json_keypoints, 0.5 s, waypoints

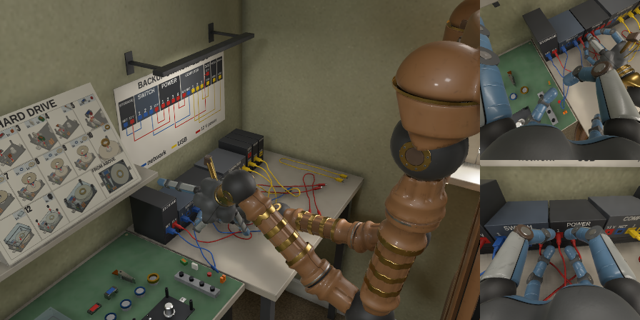R 792 -111 67, 97 -12 -19, -22 -69 -69, 36, tips 0 -26 179, 26 0 179, -1 29 179, -29 0 180. L 660 136 222, 64 -36 -68, 5 -87 50, 23, tips 0 22 162, 146 0 158, 0 -21 162, -142 0 161. Base. Camera -13 1035 1011, 45 -74 -49, -85 -52 0
{"right": {"points": [674.8, -96.3, 89.8, 797.8, -91.6, 85.7, 785.4, -130.1, 47.3], "thumb": [0.0, -26.5, 178.9], "index": [25.9, -0.1, 178.8], "middle": [-1.1, 28.9, 179.1], "ring": [-29.3, 0.0, 179.6]}, "left": {"points": [582.8, 178.6, 303.6, 661.1, 117.3, 232.9, 659.1, 154.5, 211.6], "thumb": [0.0, 21.7, 162.1], "index": [146.0, 0.1, 157.7], "middle": [-0.3, -20.8, 162.0], "ring": [-142.0, 0.2, 161.1]}, "base": [0.0, 0.0, 0.000]}

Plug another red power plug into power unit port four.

{"right": {"points": [640.6, -153.8, 153.6, 764.2, -143.1, 146.1, 748.3, -188.2, 102.1], "thumb": [0.0, -30.8, 179.0], "index": [31.4, 0.0, 179.0], "middle": [-0.4, 31.8, 179.1], "ring": [-32.0, 0.2, 178.9]}, "left": {"points": [544.5, 79.7, 312.9, 596.3, 24.4, 217.9, 607.4, 60.9, 210.6], "thumb": [0.0, 20.8, 162.6], "index": [145.8, 0.0, 157.6], "middle": [-0.3, -20.3, 162.9], "ring": [-143.7, 0.2, 159.2]}, "base": [0.1, 0.0, 0.000]}
